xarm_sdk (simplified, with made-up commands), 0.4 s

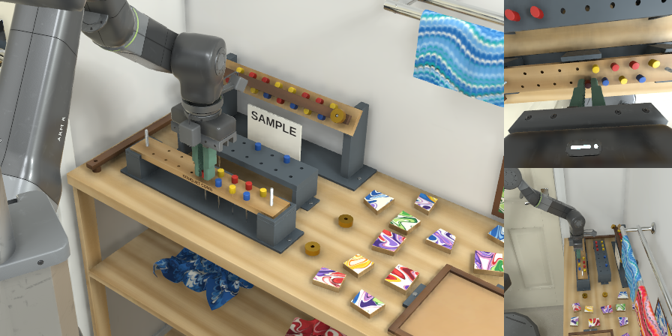R 390 -436 83, 0 0 -100, -90 -43 0, 11. Camera -747 37 944, 73 -37 -57, -44 -90 1
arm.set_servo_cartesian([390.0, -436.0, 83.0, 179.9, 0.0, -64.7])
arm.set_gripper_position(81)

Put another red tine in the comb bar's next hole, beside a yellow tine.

arm.set_servo_cartesian([389.7, -435.3, 77.6, 179.9, 0.0, -64.7])
arm.set_gripper_position(197)
